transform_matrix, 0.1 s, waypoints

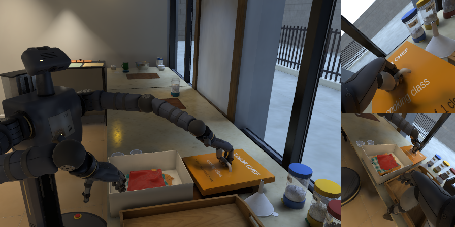R 552 -268 207, -20 7 -98, 34 94 -1, 83, tips 15 -2 125, 21 96 125, 4 96 125, -13 96 122, -28 96 107. L 815 250 83, 16 6 -99, -85 -50 -17, 0, tips 16 -46 122, 21 -54 125, 4 -48 124, -12 -54 120, -27 -55 109. Base. Camera 1010 -778 707, -39 85 -35, 91 42 1
right matrix: -0.919 0.339 -0.203 0.552 0.333 0.941 0.067 -0.268 0.214 -0.006 -0.977 0.207; gripper: 0.083; thumb: 0.015 -0.002 0.125; index: 0.021 0.096 0.125; middle: 0.004 0.096 0.125; ring: -0.013 0.096 0.122; little: -0.028 0.096 0.107
left matrix: 0.507 -0.848 0.156 0.815 -0.862 -0.504 0.061 0.250 0.027 -0.165 -0.986 0.083; gripper: 0.000; thumb: 0.016 -0.046 0.122; index: 0.021 -0.054 0.125; middle: 0.004 -0.048 0.124; ring: -0.012 -0.054 0.120; little: -0.027 -0.055 0.109
base: 0.000 0.000 0.000

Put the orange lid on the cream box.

right matrix: -0.919 0.339 -0.203 0.552 0.333 0.941 0.067 -0.268 0.213 -0.005 -0.977 0.207; ring: -0.013 0.097 0.122; little: -0.028 0.097 0.106
left matrix: 0.506 -0.849 0.154 0.814 -0.862 -0.502 0.068 0.251 0.020 -0.167 -0.986 0.093; thumb: 0.017 -0.060 0.116; index: 0.020 -0.041 0.120; middle: 0.005 -0.045 0.123; ring: -0.012 -0.054 0.121; little: -0.028 -0.053 0.109
base: 0.000 0.000 -0.001
